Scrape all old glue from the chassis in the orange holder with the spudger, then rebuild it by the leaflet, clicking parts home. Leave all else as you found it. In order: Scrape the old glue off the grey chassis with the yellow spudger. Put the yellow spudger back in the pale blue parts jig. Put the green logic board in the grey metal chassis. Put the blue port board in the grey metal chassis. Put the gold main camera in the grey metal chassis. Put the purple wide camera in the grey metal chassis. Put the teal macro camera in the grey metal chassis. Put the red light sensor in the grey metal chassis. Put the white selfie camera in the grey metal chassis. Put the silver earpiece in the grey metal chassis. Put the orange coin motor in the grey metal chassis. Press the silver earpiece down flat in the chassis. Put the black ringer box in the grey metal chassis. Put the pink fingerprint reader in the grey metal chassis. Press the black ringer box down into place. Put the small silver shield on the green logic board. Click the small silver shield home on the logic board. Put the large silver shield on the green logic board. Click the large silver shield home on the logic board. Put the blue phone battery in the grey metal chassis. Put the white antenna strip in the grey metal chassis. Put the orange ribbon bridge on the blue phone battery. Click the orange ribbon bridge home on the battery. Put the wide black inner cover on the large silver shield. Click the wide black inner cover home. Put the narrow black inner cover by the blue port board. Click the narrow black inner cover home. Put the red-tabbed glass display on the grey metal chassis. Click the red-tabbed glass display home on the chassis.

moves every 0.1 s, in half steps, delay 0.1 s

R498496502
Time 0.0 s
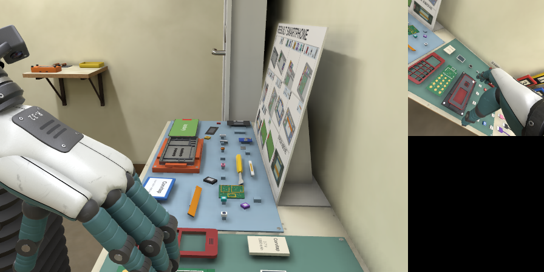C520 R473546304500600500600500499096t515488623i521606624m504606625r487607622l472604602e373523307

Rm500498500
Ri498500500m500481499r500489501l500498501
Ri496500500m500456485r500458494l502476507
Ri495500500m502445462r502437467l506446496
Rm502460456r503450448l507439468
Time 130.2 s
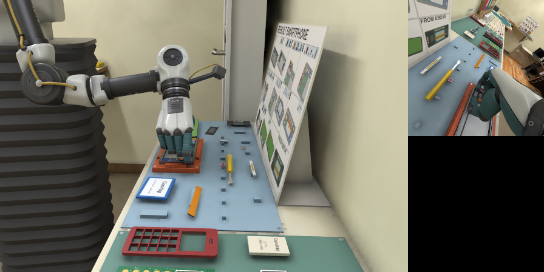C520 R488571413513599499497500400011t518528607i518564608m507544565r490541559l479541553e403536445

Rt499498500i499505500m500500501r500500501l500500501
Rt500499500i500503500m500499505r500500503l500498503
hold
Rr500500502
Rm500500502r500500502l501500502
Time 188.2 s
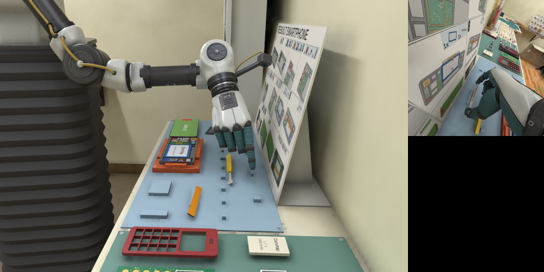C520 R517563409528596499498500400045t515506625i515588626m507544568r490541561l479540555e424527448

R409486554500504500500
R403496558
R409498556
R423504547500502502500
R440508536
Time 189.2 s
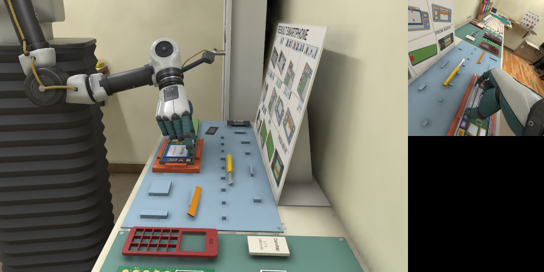C520 R489566426527596499496500400045t515506625i515588626m507544568r490541561l479540555e398539456

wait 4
R502500504
R504502504
hold
hold
R498498502
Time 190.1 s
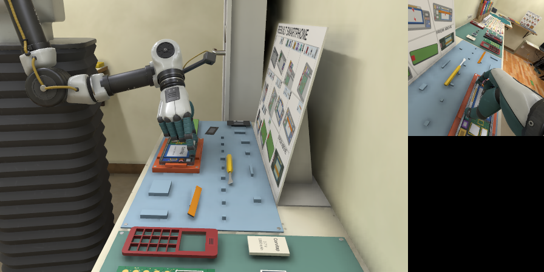C520 R490567426527596498496500400045t515506625i515588626m507544568r490541561l479540555e399539456

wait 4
R498496504
hold
hold
hold
Rt500502500i500498500
Rt500499500i500499500
Rt500498500i500502500
Rt500497500i500504500
Ri500503500
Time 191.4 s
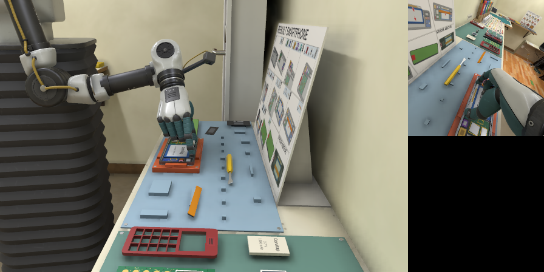C520 R489567427527596499496500400047t515505624i515589626m507544568r490541561l479540555e399539456

Rt500498500m500500502r500500502l500500501
Rt500498500m500500504l500500502
Rm500500504
Ri500501500m500500503r499500502l500500502
Rm500500502
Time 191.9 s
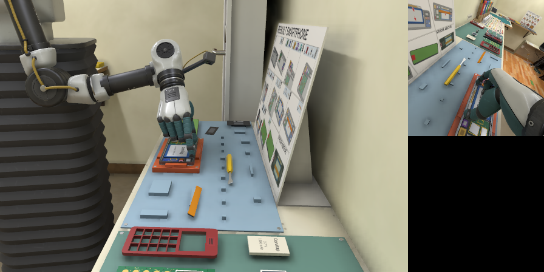C520 R489567427527596499496500400051t515502625i515592626m507544573r490541563l479540557e399539456

Rr500500502
R500488500l500499501
R500474496r500499501
R501468482501500510500r500499501
R505474460502500530500l501500501
R507484447502500538500
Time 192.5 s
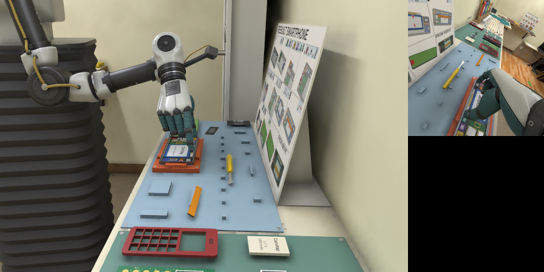C520 R490562422518598499496500400051t515502625i515592626m507544574r490540566l478539559e405537452

R505492456502500534500
R502494472499500522500
R499494490499500510500
hold
hold
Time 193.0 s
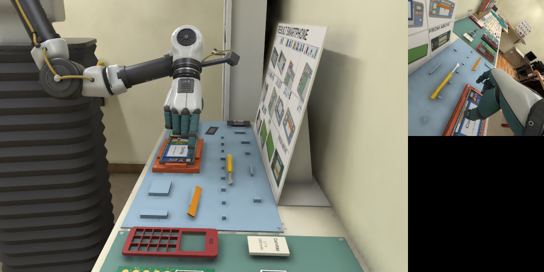C520 R490561415500600500496500400051t515502625i515592626m507544574r490540566l479539560e413533448

hold
Rt500499500i500501500
Rt500496500i500504500
Rt500492500i500509500
Rt500489499i500511499
Rt500490498i500508498
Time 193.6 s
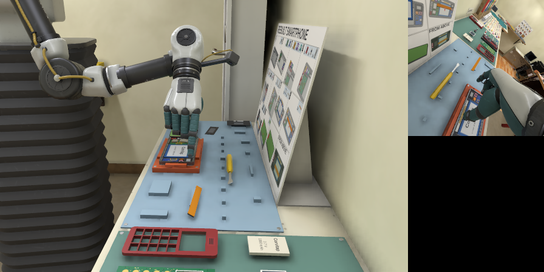C520 R490561415500600500496500400062t515495625i515600625m507544574r490540566l479539560e413533448

hold
hold
Rt500499500
hold
hold
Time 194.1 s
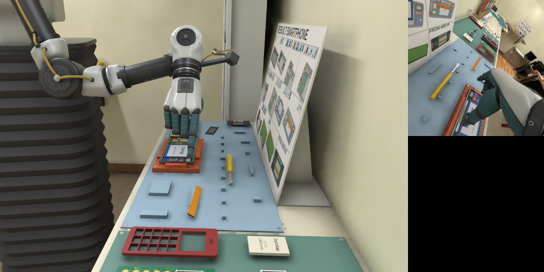C520 R490561415500600500496500400071t515487623i515602625m507544574r490540566l479539560e413533448

hold
R499494492502492500500t500512501i500489500
R501492480506480498500
R500492466510464497500t500513501i500489499
R497492458512450497500t500509497i500489487
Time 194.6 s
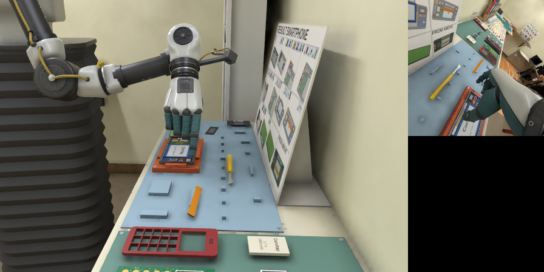C520 R490561412501600503506503400054t515498624i515591625m507544574r490540566l479539560e411533444

R499488456514442497500t500511490i500488483
R501488460516438497500t501513483i501491485
R502488462516436501500i502491494
R502488464516436503500t501511491i502490498
R504488464516436505500t501510497i502488500
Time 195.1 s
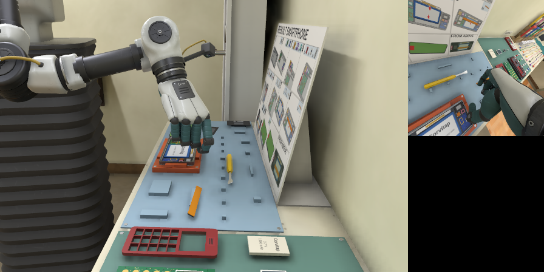C520 R490559400494598517562517423026t516517607i517572608m507544574r490540566l479539560e397520411

R504488462516436505500t501511499i500495500
R505488460514436507500t501508500i500495500
R505488460513436509500t501506500
R505488458513440511500t500501500i500499500
R505490458511446509500t499497499i500497499m500500499r500500499l500500499
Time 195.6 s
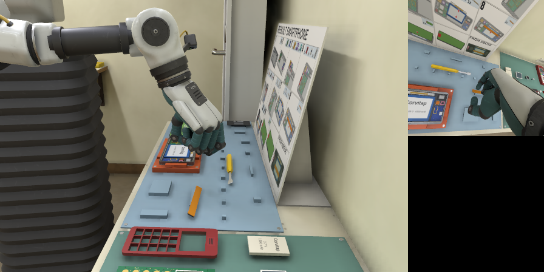C520 R491557389474594521591531473009t518530607i518564608m507544574r490540566l479539560e401504399

R504490462506464506500t500500499i500499500m500500501r499500500l500499500
R500492470502482504500t500500499i500498499m499500500r500500499
R499492482t500502500i500498500m500500498r500500498l500500498
Rt500500501i500499500m499500500r500500501l500501500
Rt500502500i500499500m500500499r500500499l500501499
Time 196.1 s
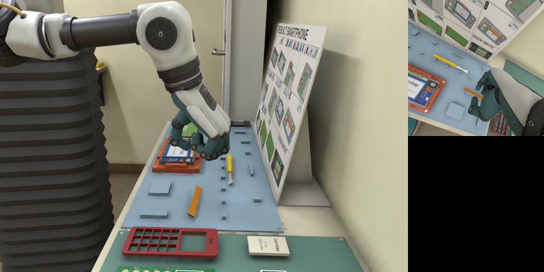C520 R492555382468593519593534490009t517529606i518562607m506544573r490540564l479539558e408503400

Rt500502500i500502500m500500502r500500501l500500501
Rr500500501
B499494500
B498485500
B496475500
B495469499
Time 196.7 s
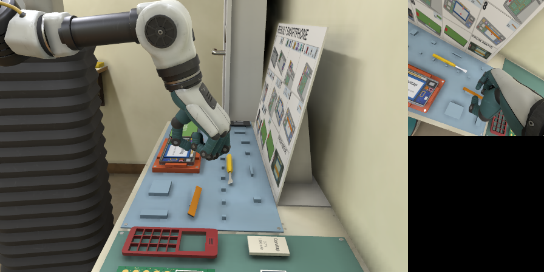C520 R492555379468593519593534490007t517531606i518563608m506544574r490540566l478539559e408503395

B495467499
B496471499
B497478500
B498489500
hold
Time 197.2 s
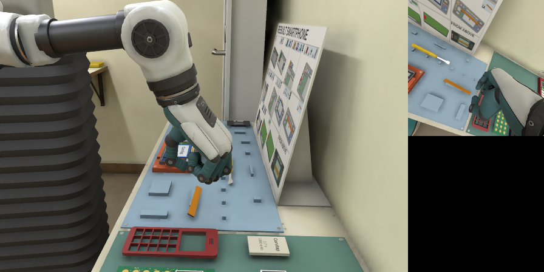C520 R491556362468593520593534490007t517531606i518563608m506544574r490540566l478539559e407503381

hold
hold
R498500496
hold
hold
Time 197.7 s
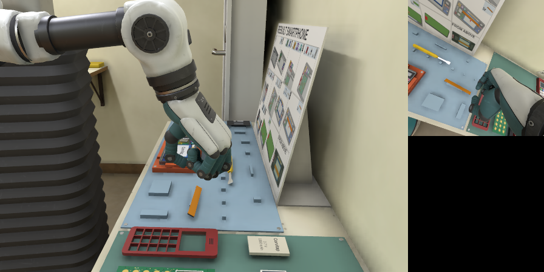C520 R491555364468593519593534489007t517531606i518563608m506544574r490540566l478539559e407503381

hold
hold
hold
hold
R498512502
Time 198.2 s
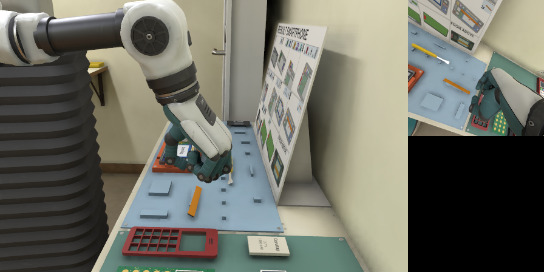C520 R491555363468593519593534490007t517531606i518563608m506544574r490540566l478539559e407503381

R496528504
R496546504498500500500
R498554504
R498544504
R498528502
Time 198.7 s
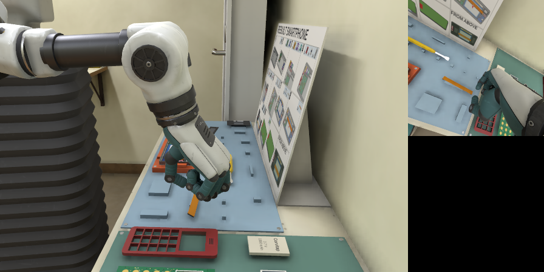C520 R490566364468593519593535489007t517531606i518563608m506544574r490540566l478539559e409508386

R498512502
R498502502
hold
hold
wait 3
R498498504488498501500
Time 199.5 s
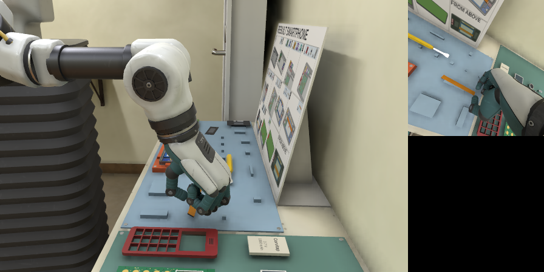C520 R491569364468593518593534489007t517531606i518563608m506544574r490540566l478539559e409509387

R498502504476498502500
R498504506472496504500
R500502504474496504500
R500510504484498503500
R498520502
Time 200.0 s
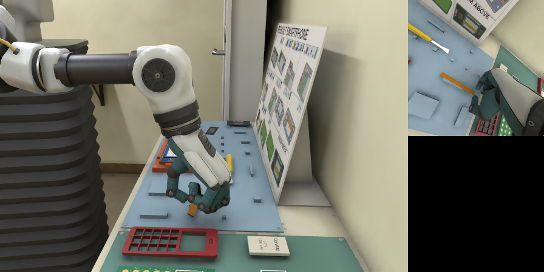C520 R491571363466594499593534485007t517531606i518563608m506544574r490540566l478539559e408514392

R498516502
R498506502t500505500i500495500
R498500502
R498498502i500495500
Ri500495500
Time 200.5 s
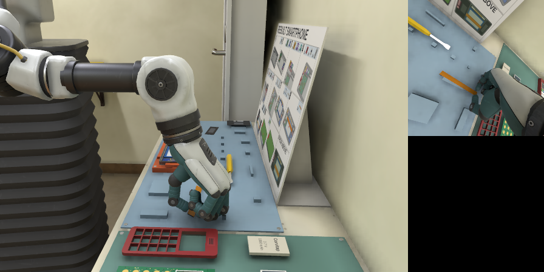C520 R491574363465594498593534485001t517535606i518559608m506544574r490540566l478539559e409515393

Ri500495500
Rt500501500i500495500
Rt500502500i500495500
Rt500503500
Rt500504500i500498499
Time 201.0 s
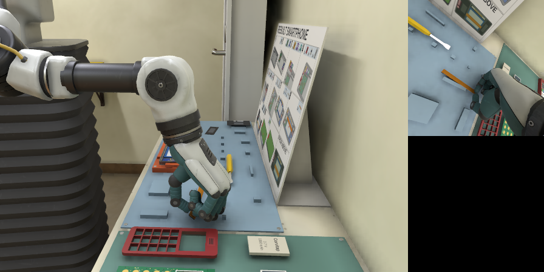C520 R491574363465594498593534485000t517537606i519553608m506544574r490540566l478539559e409515393

R498498502t500504500
Rt500504500
Rt501501499i501497499
Rt501502498i501495498m500500497r500500497l501500498
hold
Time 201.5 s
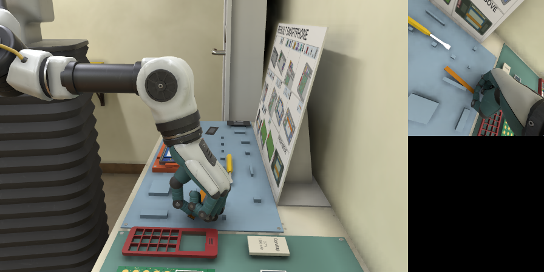C520 R491575363465594498593534485000t517540606i519552608m506544574r490540566l478539559e409515393

Rm500500497r500500497l501500497
Rm500500497r500500497
Rt500502499i500498499m500500497r500500497l500500498
Rl500500498
Rt500499499i500501499m500499500r500501500l501500500
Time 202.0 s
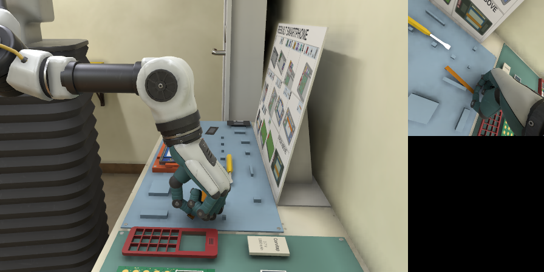C520 R491574363465594498593534485000t517540606i519551608m506544569r490540561l479539555e409515393

Rt500495501i499507500m500500502r500500503l500500502
Rt500492501i498511500r500500504l500500504
Rt500493501i499510500m500500502r500501503
Ri499507501m500500502r500500502
Ri499505501m500500502r500500502l500500501
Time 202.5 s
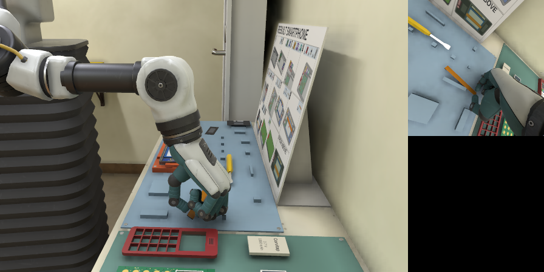C520 R491574363465594498593534485004t517533607i518560607m507544571r490540564l479539558e409515393

Ri499504501m500500502
Rm500500502
R498488502
R498476502
R500470502t500500499i500500501
R498474502i500499500
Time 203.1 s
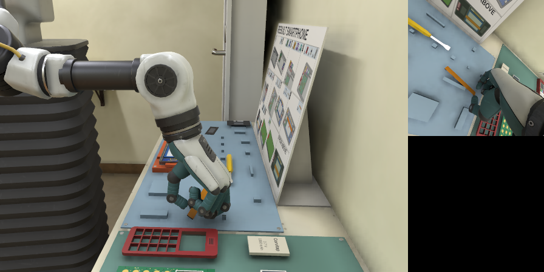C520 R491571363465594498593534485008t517531607i517565608m507544574r490540566l478539559e408514391

R498482502
Ri500499499
R498496502
Ri500499500
Ri500499500
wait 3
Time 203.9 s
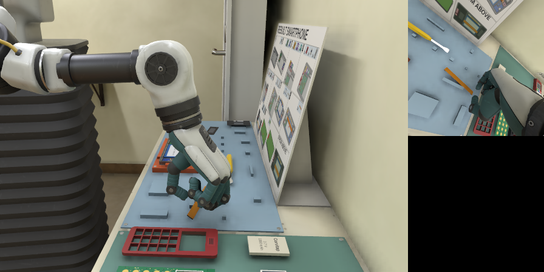C520 R491569363465594498593534485007t517531606i518563608m507544574r490540566l478539559e408513391

R498500502499502490500
R498502500499502478500
R494506500500504466500
R494506502501506458500
R494506502502506462500
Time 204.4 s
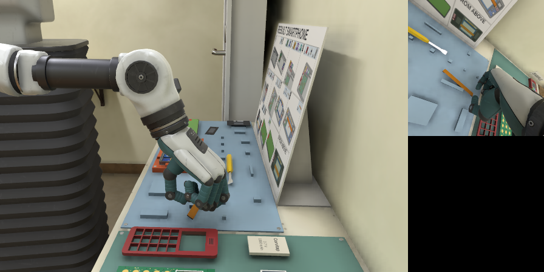C520 R491571363483598499597517482007t517531606i518563608m507544574r490540566l478539559e399512386

R496506502500504472500
R498510504501502484500
R500514504
R500514502
R502508502
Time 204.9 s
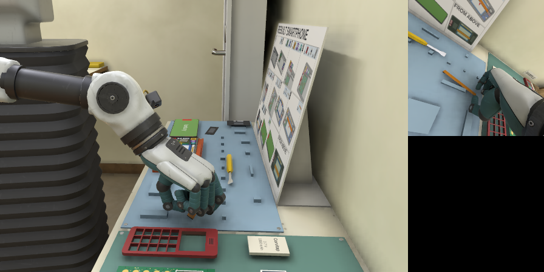C520 R491575364500600500598500480007t517531606i518563608m507544574r490540566l478539559e389511383

R502504502
R504500502
R506498500
R508496499
R508496501
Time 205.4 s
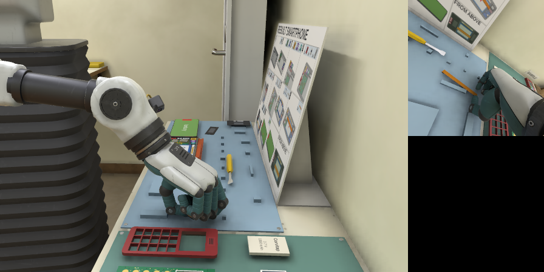C520 R493576363500600500598500480007t517531606i518563608m507543574r490540566l478539559e391513384

R508496501
R506496500
R504496500
hold
hold
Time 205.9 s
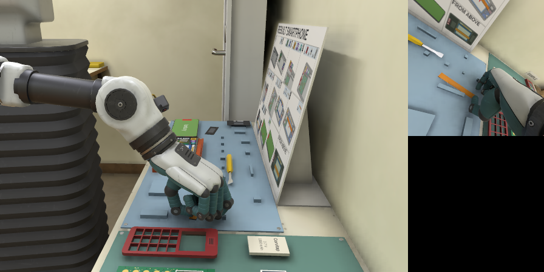C520 R494576363500600500598500480007t517531606i518563608m507544574r490540566l478539559e393514385

R496496504
R492496504
hold
hold
hold
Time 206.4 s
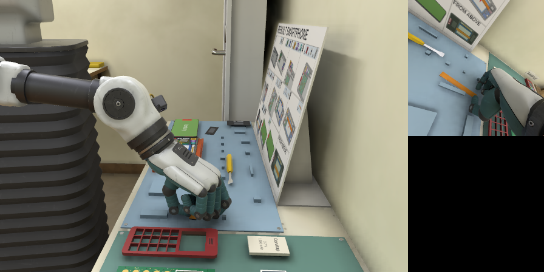C520 R493576363500600500598500480007t517531606i518563608m507544574r490540566l478539559e392513385

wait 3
R500494502
R498494502
R494494502498502500500
R490496503498506500500
R492498503
hold
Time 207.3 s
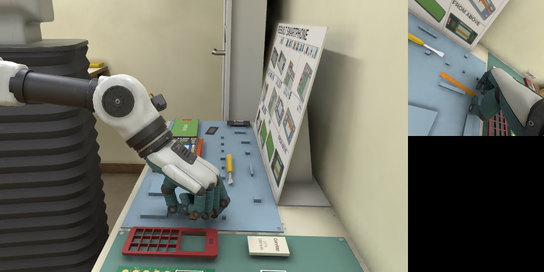C520 R492575363500600499597500477007t517531606i518563608m507543574r490540566l478539559e390513384

R498502500
R500504502
R500502502
R500500502
hold
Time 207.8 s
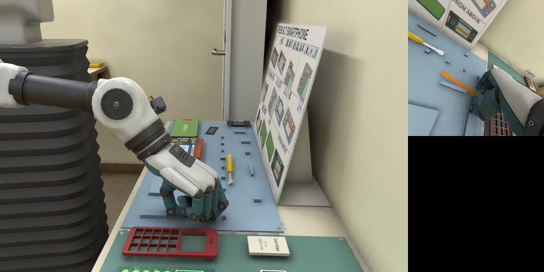C520 R492576363500600499597500477007t517531606i518563608m507543574r490540566l478539559e390514385

Rt500504500i500495500
hold
hold
Rt500502500i500496500
Ri500496500
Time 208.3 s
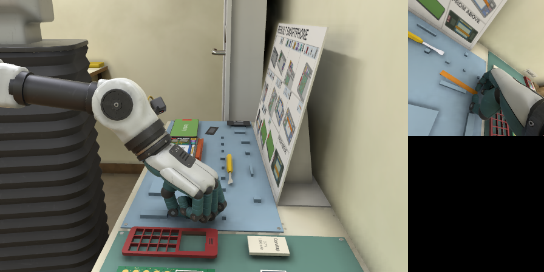C520 R492576363500600499597499477001t517535606i518558608m507543574r490540566l478539559e390514385

Rt500498500i500499500
Rt500500498i500498498m500500498r500500498l500500499
Rt501502498m500500497r500500497l501500497
Rt501503499i501497499m500500497
Rt500503499m500500497r500500497l501501497
